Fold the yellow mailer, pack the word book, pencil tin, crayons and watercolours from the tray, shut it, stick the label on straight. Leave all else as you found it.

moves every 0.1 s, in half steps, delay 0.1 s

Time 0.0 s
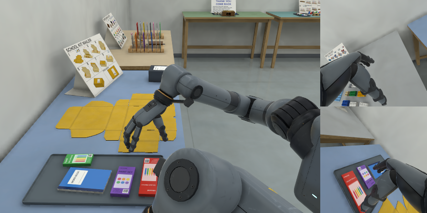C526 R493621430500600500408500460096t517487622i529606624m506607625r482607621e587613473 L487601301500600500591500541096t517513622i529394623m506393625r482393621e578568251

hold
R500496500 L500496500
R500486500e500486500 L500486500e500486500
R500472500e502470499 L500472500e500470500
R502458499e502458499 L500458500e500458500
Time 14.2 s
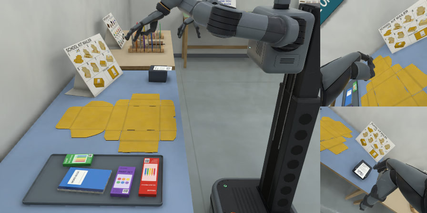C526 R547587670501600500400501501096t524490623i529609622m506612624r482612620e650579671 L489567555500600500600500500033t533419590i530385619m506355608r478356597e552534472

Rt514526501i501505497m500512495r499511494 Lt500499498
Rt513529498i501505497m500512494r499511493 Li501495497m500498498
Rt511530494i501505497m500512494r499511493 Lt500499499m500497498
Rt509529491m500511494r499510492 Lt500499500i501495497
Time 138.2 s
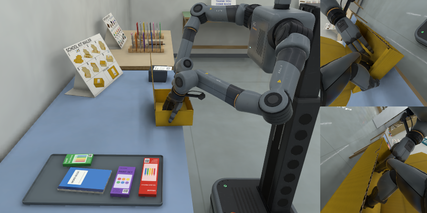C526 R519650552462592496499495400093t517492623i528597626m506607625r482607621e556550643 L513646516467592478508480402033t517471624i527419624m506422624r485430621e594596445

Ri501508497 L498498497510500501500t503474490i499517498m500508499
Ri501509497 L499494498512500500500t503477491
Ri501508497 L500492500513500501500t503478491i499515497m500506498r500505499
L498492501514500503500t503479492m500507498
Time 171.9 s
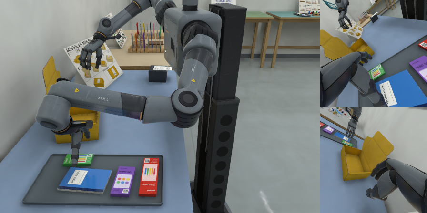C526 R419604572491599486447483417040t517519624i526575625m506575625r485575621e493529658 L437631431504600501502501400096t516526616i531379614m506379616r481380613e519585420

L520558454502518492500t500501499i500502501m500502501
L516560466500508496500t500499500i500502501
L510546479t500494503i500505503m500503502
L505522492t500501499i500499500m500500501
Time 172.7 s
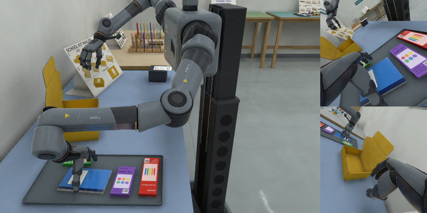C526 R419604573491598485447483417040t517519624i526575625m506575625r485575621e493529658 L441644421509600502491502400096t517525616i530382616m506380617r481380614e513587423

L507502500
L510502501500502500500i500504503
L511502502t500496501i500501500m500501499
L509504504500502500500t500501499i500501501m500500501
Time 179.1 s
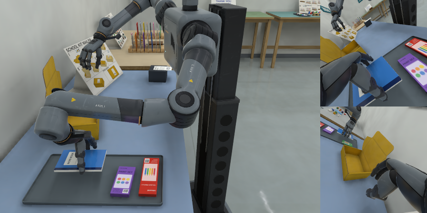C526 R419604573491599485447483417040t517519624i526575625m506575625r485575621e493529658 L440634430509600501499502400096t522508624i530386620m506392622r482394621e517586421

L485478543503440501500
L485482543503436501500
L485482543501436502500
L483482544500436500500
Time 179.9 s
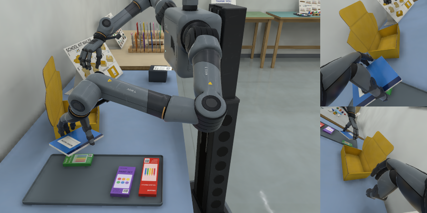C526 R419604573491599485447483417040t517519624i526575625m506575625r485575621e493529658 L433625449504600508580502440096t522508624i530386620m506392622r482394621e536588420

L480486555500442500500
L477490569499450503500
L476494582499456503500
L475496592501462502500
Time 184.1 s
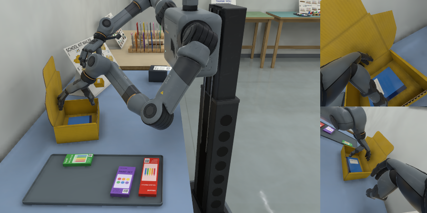C526 R419604573491599485447483417040t517519624i526575625m506575625r485575621e493529658 L411627516496600508599503514096t518518619i530387620m506387621r482388619e499609455

Lm500501501
L500500500
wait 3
L503500501
hold
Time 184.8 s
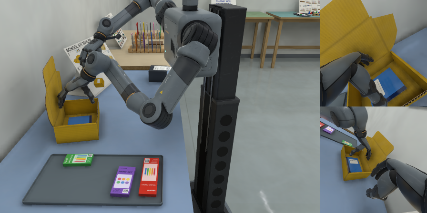C526 R419604573491598485447483417040t517519624i526575625m506575625r485575621e493529658 L411626517497600508599502514096t517518619i530389621m506388622r482388619e498608455

hold
hold
L516496450496496498500t500495503i499507503m500506502r501506502
L531492400491492496500t499490504i499513503m500512502r501512502
L537492379490494495500t499488504i499513503m500512502r501512502
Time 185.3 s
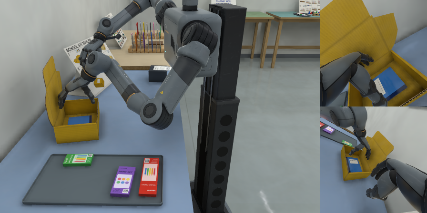C526 R419604573491598485447483417040t517519624i526575625m506575625r485575621e493529658 L412626513497600507599502515096t517517620i529391622m506390623r482390619e500609453

L536492378492496495500t500490502i499508501m500506501e560484431
L534496379495500496500i500504500m500505500r501506500
L531498381496504498500i500503500m500505500
L530500379497506499500t500499500i500501500m500499500
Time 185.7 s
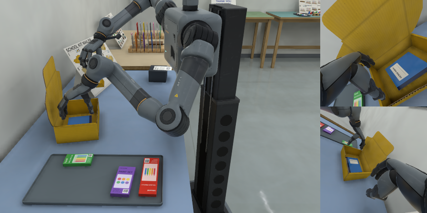C526 R419604572491598485447483417040t517519624i526575625m506575625r485575621e493529658 L420624486500600501598500518085t517504624i528404625m506401625r483402621e514606439

L531500381498506501500t500495501i500503501m500501500
L541502389500506500500t500498500i500501500m500502500
L557508402500506500500t500497500i500502500m500502500
L577514420500508500500t500493501i500504500m500502500
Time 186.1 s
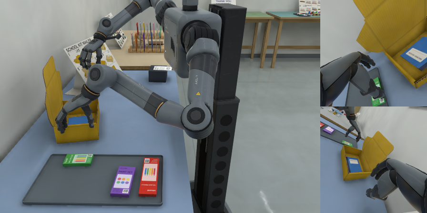C526 R419604572491598485447483417040t517519624i526575625m506575625r485575621e493529658 L428624461500600501599500513079t517501624i528407625m506404625r483405621e533600428

L595518437500508500500t500501500i500498500m500501500
L608520446500508500500
L614522451502508499500
L616524452502508499500
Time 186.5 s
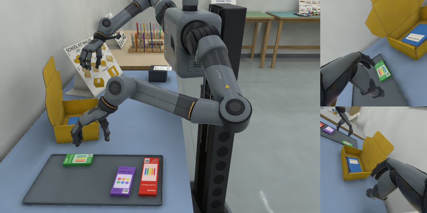C526 R419604573491598485447483417040t517519624i526575625m506575625r485575621e493529658 L447628446499600501600501506077t517499624i528406625m506405625r483405621e560591425

L614524451502508499500
L614524451502508499500
L608526453502508499500
L596530458502506499500e572458554
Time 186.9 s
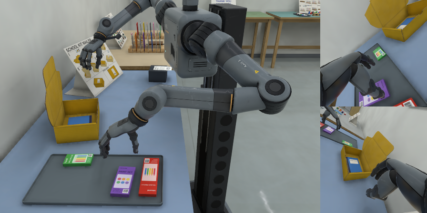C526 R419604573491598485447483417040t517519624i526575625m506575625r485575621e493529658 L472633436498600503600502499079t517501624i528405625m506405625r483405621e587579435

L582534465499504498500e554494563
L564540474499502498500e535528566
L548540482e519540559
L525526491e507528533
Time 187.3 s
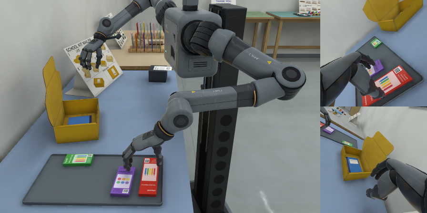C526 R419604573491598485447483417040t517519624i526575625m506575625r485575621e493529658 L490640428498600503600502496079t517501624i528405625m506405625r483405621e600577448

Le501510509
L500502500
hold
Lt500499500i500502500m500503500r500504500
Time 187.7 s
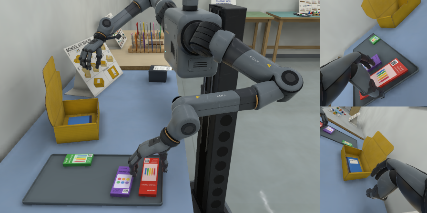C526 R419604573491599486447483417040t517519624i526575625m506575625r485575621e493529658 L493643427499600504600502496079t517501624i528405625m506405625r483405621e601580453

L498502497t500493500i499508500m500508500r501509500
L494504494t500490500i499511500m500512500r501512500
L494506494t500490500i499509500m500505500r501506500
L494506494t500498500i500504500m500505500r500504500
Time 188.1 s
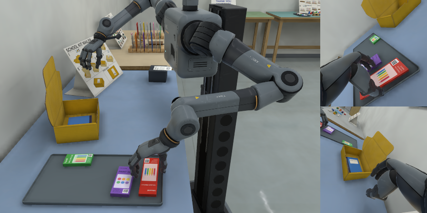C526 R419604573491598485447483417040t517519624i526575625m506575625r485575621e493529658 L493644426499600504600501496065t517495624i527413625m506413625r484413621e600581452

L495508496t500498500i500502500m500502500
L498508497t500498500
L499508498
L500510500t500500499i500502500m500501500
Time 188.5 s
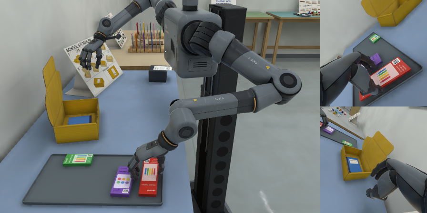C526 R419604573491599485447483417040t517519624i526575625m506575625r485575621e493529658 L492645425499600504600501496057t517490624i527417625m506417625r484417621e599582451

L500510500t500495500i500504500m500502500
L500510500t500499500i500501500m500501500
L500510500i500498500m500499500
L500500500t499501500m500499500
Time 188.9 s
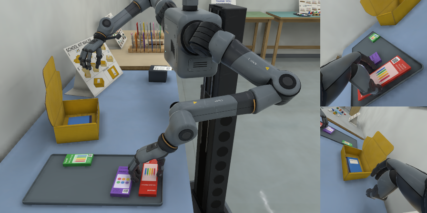C526 R419604573491599485447483417040t517519624i526575625m506575625r485575621e493529658 L492648425499600504600501496052t517488624i527420625m506419625r484417621e599583451

Lt499501500
hold
hold
hold
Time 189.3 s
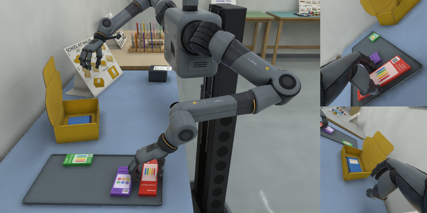C526 R419604573491599486447483417040t517519624i526575625m506575625r485575621e493529658 L492648425499600504600501496055t517489624i527418625m506418625r484417621e599583451

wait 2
L500502500
L500504500
Lt501499500
hold
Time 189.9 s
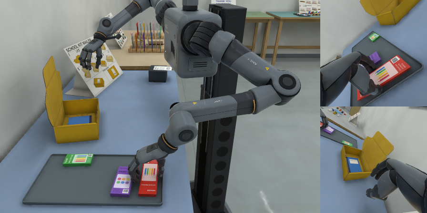C526 R419604573491599485447483417040t517519624i526575625m506575625r485575621e493529658 L492648425499600504600501496055t516489624i527418625m506418625r484417621e599583451

hold
L496502500
L491502501
L491504501t500499499
L491506501
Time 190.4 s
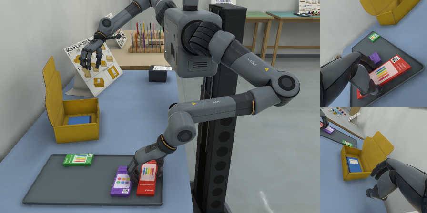C526 R419604573491599485447483417040t517519624i526575625m506575625r485575621e493529658 L491648425499600504600501496055t517489624i527418625m506418625r484417621e598583450

L493506500
L494506499
hold
Lt500499501
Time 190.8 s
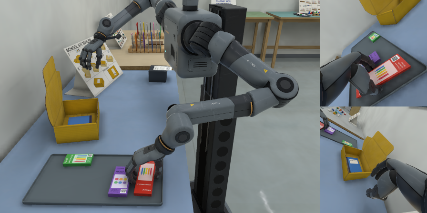C526 R419604573491598485447483417040t517519624i526575625m506575625r485575621e493529658 L489649425499600503600502496055t517489623i527418625m506418625r484417621e597585450

L500502500
Lt499499501
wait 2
Lt500500499i500505500m500505500r500505500
Lt500501500
Li500505500m500501500r500505500
Li500505500m500498500r500498500
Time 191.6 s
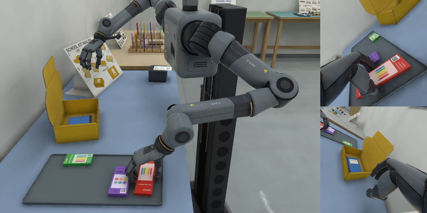C526 R419604573491598485447483417040t517519624i526575625m506575625r485575621e493529658 L489649425498600503600502496053t516490623i526421625m506420625r484420621e597585450

Lt501491499i500503499m500502499r500501500
Lt501482498i500507499m500505499r500502500
Lt502476497i499511498m500508499
Lt501478497r500503500
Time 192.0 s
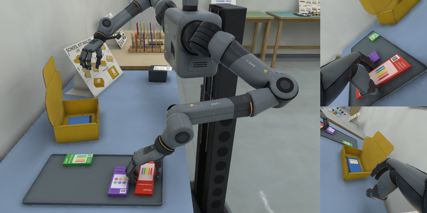C526 R419604573491599485447483417040t517519624i526575625m506575625r485575621e493529658 L489649425499600504600501496050t517488623i526422625m506421624r485421621e597585450

L500494500t501478497i499513498m500508499
L500482500
L500468500r500503500
L498454501
L481448507
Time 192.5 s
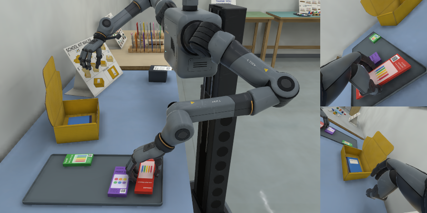C526 R419604572491599486447483417040t517519624i526575625m506575625r485575621e493529658 L489646425499600504600501496050t516488624i526423625m506422625r485421621e597583450

L449448521
L421452529
L408460535500496500500
L401468539500494500500
